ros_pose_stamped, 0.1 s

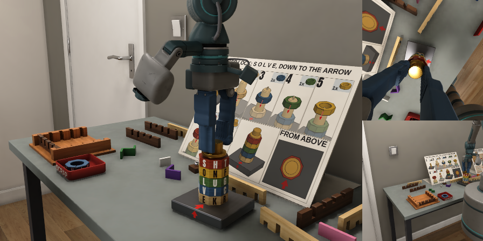R 591 -47 136, -1 -1 -100, -82 -57 1, 31. Base. Camera 421 -677 340, 18 95 -24, 98 -19 0
pose: {position: {x: 0.5910, y: -0.0468, z: 0.1357}, orientation: {x: 0.886, y: -0.464, z: 0.001, w: 0.007}}
gripper: {position: 0.0309}
base: {forward: 0.0000, left: 0.0000, turn_left: 0.000}

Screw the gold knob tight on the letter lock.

pose: {position: {x: 0.5884, y: -0.0392, z: 0.1354}, orientation: {x: 0.756, y: -0.654, z: -0.003, w: 0.004}}
gripper: {position: 0.0000}
base: {forward: 0.0001, left: 0.0002, turn_left: 0.000}
